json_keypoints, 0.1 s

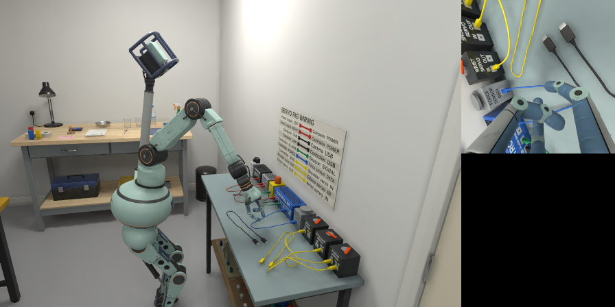R 456 -398 83, 42 -32 -85, -45 74 -50, 31, tips 0 28 103, 18 10 147, -18 10 147. Base. Camera -18 -1521 795, 25 91 -32, 97 -26 3
{"arm": {"points": [405.4, -358.9, 184.5, 467.1, -416.5, 95.6, 444.6, -379.1, 70.0], "thumb": [0.0, 28.4, 102.6], "index": [18.2, 10.2, 147.0], "middle": [-18.0, 10.0, 146.6]}, "base": [0.0, 0.0, 0.000]}

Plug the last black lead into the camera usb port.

{"arm": {"points": [393.3, -361.7, 173.5, 444.3, -432.2, 87.0, 426.4, -393.3, 59.6], "index": [18.1, 10.2, 147.0], "middle": [-17.9, 10.0, 147.0]}}
